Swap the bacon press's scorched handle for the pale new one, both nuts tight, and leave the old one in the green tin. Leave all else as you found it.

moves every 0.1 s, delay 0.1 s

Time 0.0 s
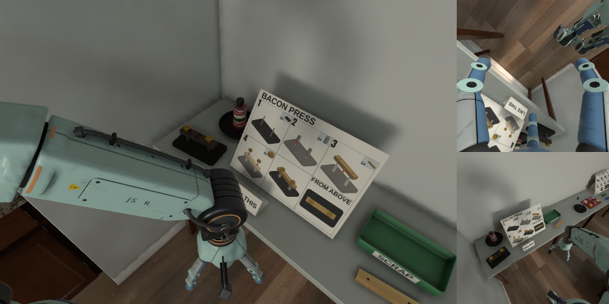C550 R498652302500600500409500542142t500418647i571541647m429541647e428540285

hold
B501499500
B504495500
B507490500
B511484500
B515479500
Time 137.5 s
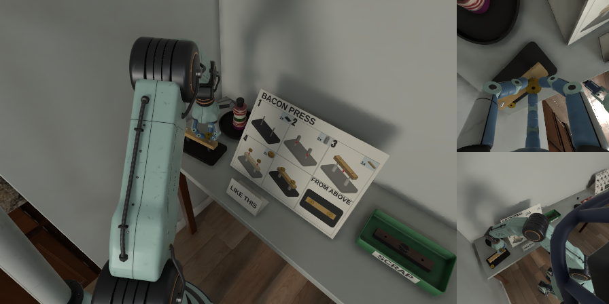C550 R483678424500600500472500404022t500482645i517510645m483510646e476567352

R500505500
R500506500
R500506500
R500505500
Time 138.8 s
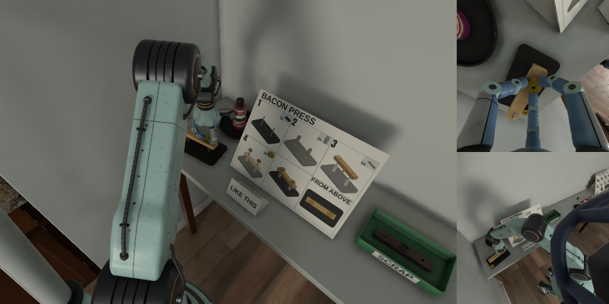C550 R483682424500600500424500435022t500482645i518509645m484510646e476568353

R500501499500559500500
R500501499500559500500
R500501499500558500500
R499501499500559500500
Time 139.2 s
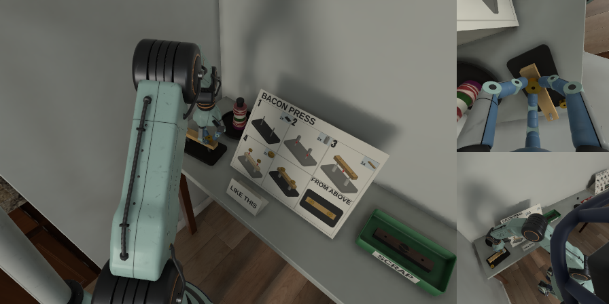C550 R483682424500600501402500518022t500482645i517509645m483509646e476568353

R499501499500560500500
R499501499500559501500
R499501499500559501500
R499501499500559500500
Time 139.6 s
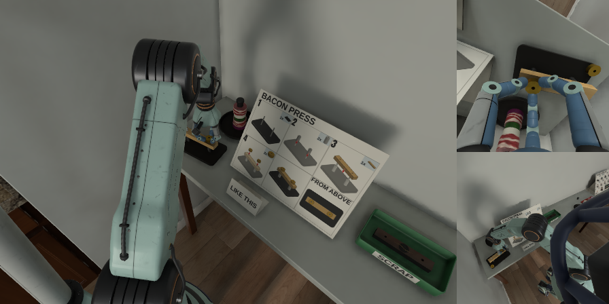C550 R483682423500600501453499588022t500482645i517510645m483509646e476568353

R499501500500558500500
R499501500500558501500
R499501500500559501500
R499501500500559500500
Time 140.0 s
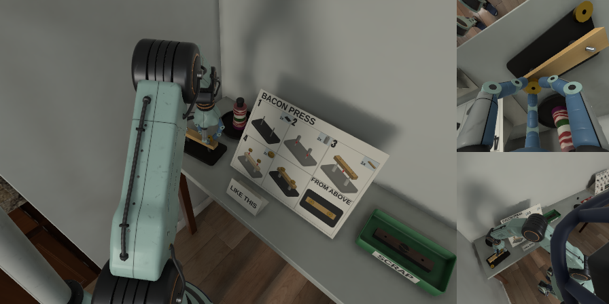C550 R483682423500600500529500596022t500482645i517510645m482510646e476568353

R499501500500559500500
R499501501500559500500
R499501501500559500500
R499501501501559500500
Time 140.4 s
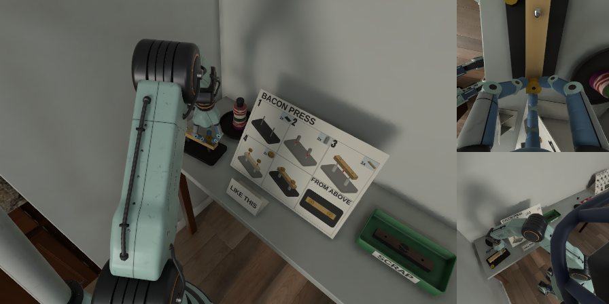C550 R482682423500600500596500527022t500482645i517510645m483510646e476568353

R499501501501558500500
R500501501500558500500
R500501501500558500500
R500501501500559500500t500507497i486495494m512493494
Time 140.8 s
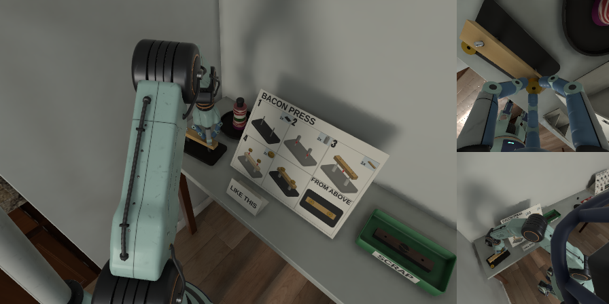C550 R482682424500600500588500452022t500483645i517510645m483510645e476569353

R500501500501559500500
R500501500501556500500
R500501500500534500500
hold
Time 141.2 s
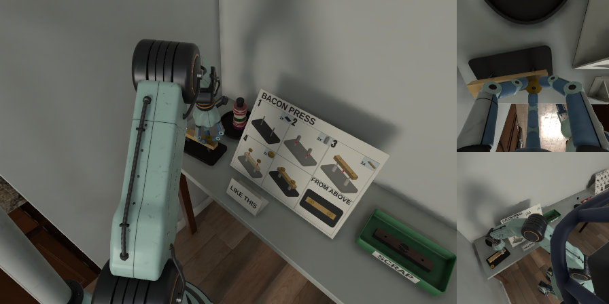C550 R483682424500600500514500401022t500482645i517510645m483510645e476568353

R500501500500502500500
hold
hold
R500500500500500500500
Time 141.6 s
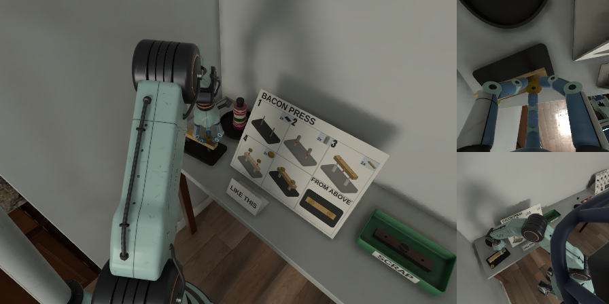C550 R483682424500600500509500400022t500482645i517510645m483510645e476568353

hold
hold
hold
R500500500
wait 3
Ri487496495m511494495
R500501500500499500500t500504499i494498498m505497498
R500501500500496500500t500499500i501500500m499500500
R500501500500490500500t500497500i502501500m498501500
R500502499500482500500t500497500i503502500m497502500
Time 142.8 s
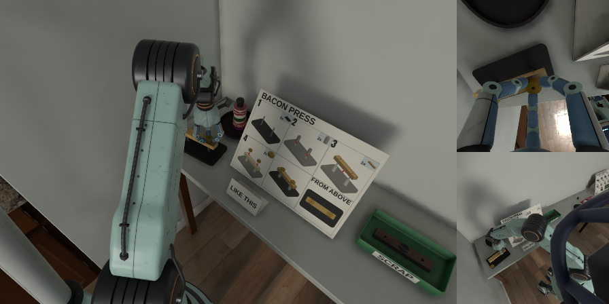C550 R483682424500600500513500401025t500481646i518511646m482510646e476568353

R500501499500466500500i502501500
R500500500500450500500t500499500m499501500
R500500500500442500500t500498500
R500500500500442500500t500497500i501500500m499500500
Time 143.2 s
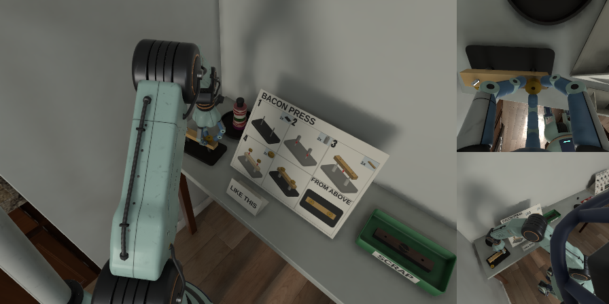C550 R483682424500600500567500425030t500478646i520512646m480512646e476568353

R500500500500442500500i501501501m499501501
R500500500500442500500t500498501m498501501
R500500500500442500500i501501501
R500500500500441500500
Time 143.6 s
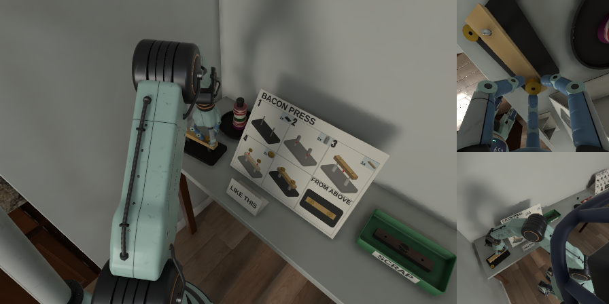C550 R482682424500600500600500504034t500475646i521513647m479512646e476568353

R500500500500441500500
R500500500500441499500
R500500500500441499500
R500499500499441500500
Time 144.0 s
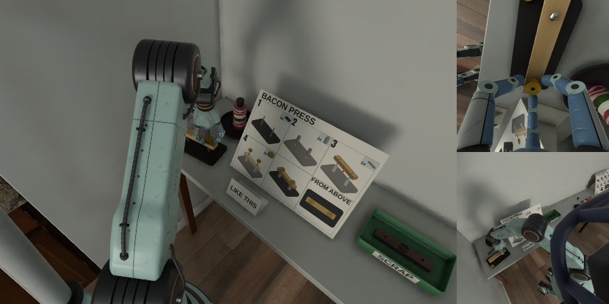C550 R483682424500600501560499580034t500475647i522513647m478513647e476568353

R500500500499441500500
R500500500500442500500
R500500500500442500500
R500500500500442500500
